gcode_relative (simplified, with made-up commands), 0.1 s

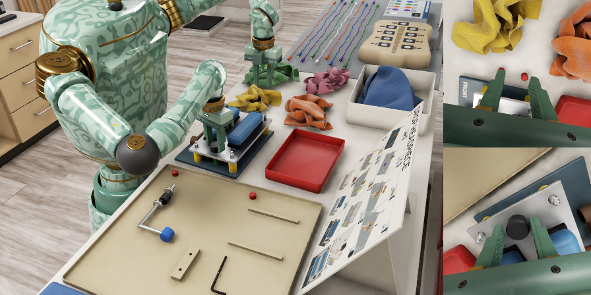R 412 -54 80, 0 0 -100, -94 33 0, 37. L 433 259 132, -1 1 -100, 100 -5 -1, 34. Base. Camera 881 -894 737, -39 72 -57, 90 44 -6

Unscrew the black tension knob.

T1 G91 G1 X-0.2 Y0.3 Z0.1 A0.0 B0.0 C0.0 S0.0
